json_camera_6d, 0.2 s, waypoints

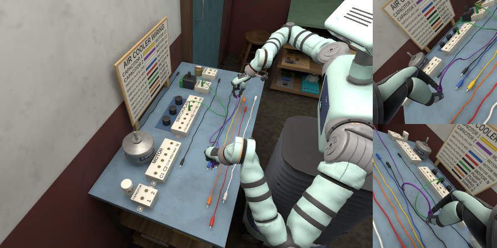R 245 -139 1071, 7 77 63, -99 -1 13, 0, tips 12 32 105, 14 51 106, 6 38 53. L 102 140 817, 10 61 79, 85 36 -38, 1, tips 13 -30 104, 14 -49 105, 6 -38 52. Base. Camera 1581, -2 -68 -74
{"right": {"position": [0.245, -0.139, 1.071], "rotation": [-0.108, 0.639, -0.762, -0.991, -0.012, 0.131], "gripper": 0.000, "thumb": [0.012, 0.032, 0.105], "index": [0.014, 0.051, 0.106], "middle": [0.006, 0.038, 0.053]}, "left": {"position": [0.102, 0.140, 0.817], "rotation": [0.520, -0.708, 0.478, 0.849, 0.364, -0.383], "gripper": 0.001, "thumb": [0.013, -0.030, 0.104], "index": [0.014, -0.049, 0.105], "middle": [0.006, -0.038, 0.052]}, "base": [0.000, 0.000, 0.000]}

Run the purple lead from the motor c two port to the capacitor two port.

{"right": {"position": [0.213, -0.122, 1.031], "rotation": [-0.083, 0.542, -0.836, -0.996, -0.079, 0.048], "gripper": 0.000, "thumb": [0.014, 0.047, 0.100], "index": [0.016, 0.035, 0.101], "middle": [0.006, 0.038, 0.052]}, "left": {"position": [0.089, 0.118, 0.813], "rotation": [0.545, -0.757, 0.359, 0.834, 0.444, -0.328], "gripper": 0.000, "thumb": [0.014, -0.040, 0.100], "index": [0.015, -0.039, 0.102], "middle": [0.006, -0.038, 0.052]}, "base": [0.000, 0.000, 0.000]}
